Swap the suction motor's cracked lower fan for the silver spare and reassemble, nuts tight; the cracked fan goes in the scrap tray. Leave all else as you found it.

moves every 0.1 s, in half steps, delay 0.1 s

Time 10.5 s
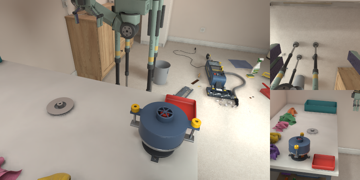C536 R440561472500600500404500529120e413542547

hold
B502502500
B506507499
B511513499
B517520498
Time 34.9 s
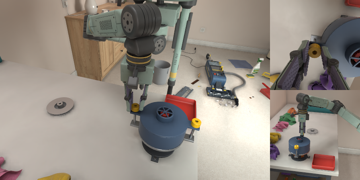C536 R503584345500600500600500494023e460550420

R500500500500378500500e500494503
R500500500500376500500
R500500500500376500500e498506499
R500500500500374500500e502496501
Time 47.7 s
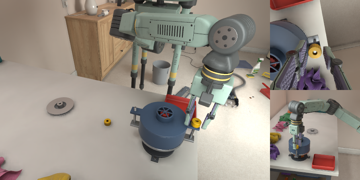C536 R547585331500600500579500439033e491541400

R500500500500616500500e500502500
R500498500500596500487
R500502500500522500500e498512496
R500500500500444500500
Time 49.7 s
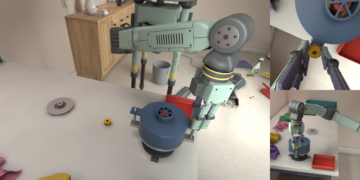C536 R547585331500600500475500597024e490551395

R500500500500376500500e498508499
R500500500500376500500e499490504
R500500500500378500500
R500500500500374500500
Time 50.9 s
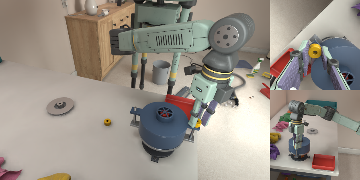C536 R547585331500600500413500450024e490553395

R500500500500586500500
R501500498500614500500
R500500500500618500500
R500500500500622500500
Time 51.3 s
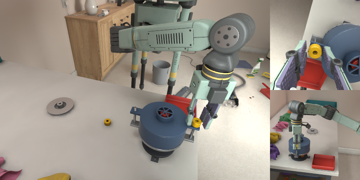C536 R547585331500600500400500509034e490552395

R500500500500626500500
R500500500500624500500
R500498500500626500500
R500500500500624500500
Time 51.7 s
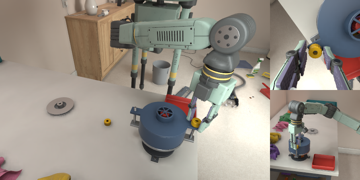C536 R548585331500600500445500584034e490548397

R500500500498624499500
R500500500498624499500e500472513
R499500502500626500500
R500500500500622500500
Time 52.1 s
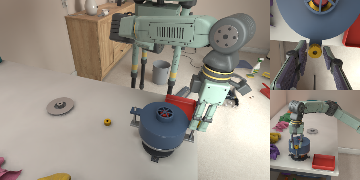C536 R547585331500600500532500595034e490543399

R500500500500622500500e499500502
R500500500500624500500
R500500500498624499500e498502499
R500498500498624499500e497502500
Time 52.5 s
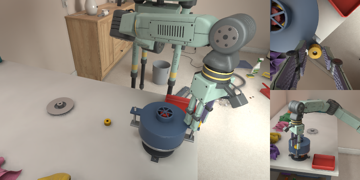C536 R547585331500600500594500535034e491541400

R500500500500626500500
R500500500500624500500e501502498
R500500500500624500500
R500500500500626500500e500500500
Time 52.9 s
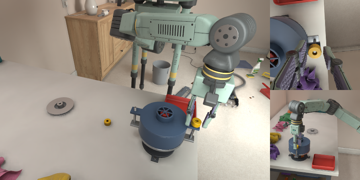C536 R548585331500600500586500448034e491541400

R500500500500622500500e498502499
R500500500500618500500
R498500499500598500486e500498503
R500500500500524500500
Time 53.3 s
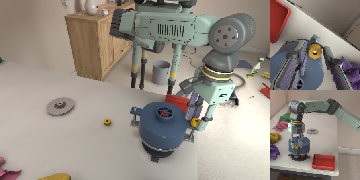C536 R547585331500600500517500402034e491540400

R502500501500442500500
R500500500500396500500
R500500500500378500500
R500500500500376500500
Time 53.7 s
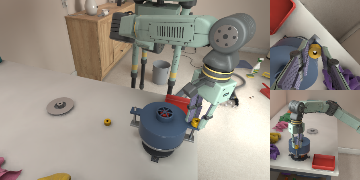C536 R547585331500600500555500416024e491543399

R500500500500376500495
R500500500500376500500
R500500500500376500500
R500500500500376500500
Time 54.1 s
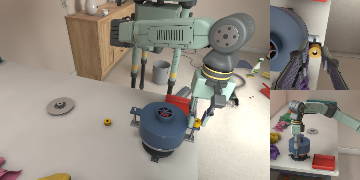C536 R547585331500600500600500492023e490547397

R500500500500376500500
R500500500500372500500
R500500500500376500500
R500500500500376500500e500498500
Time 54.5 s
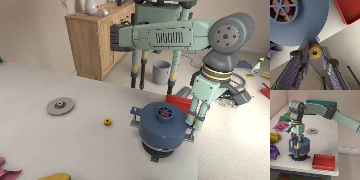C536 R547585331500600500569500572023e490551396

R500500500500374500500
R500500500500376500500
R500500500500376500500e504498498
R500500500500376500500e499492504
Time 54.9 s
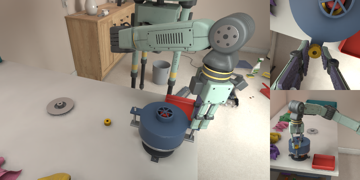C536 R547585331500600500486500599023e490552395

R500500500500376500500
R500500500500378500500
R500500500500374500500e500494503
R500500500500376500500
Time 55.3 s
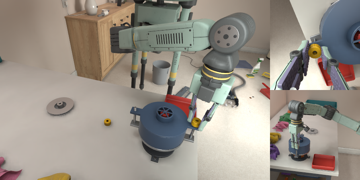C536 R547585331500600500414500551023e490552395

R500500500500376500500
R500500500500384500500
R502500501500396500500
R500500500500434500500
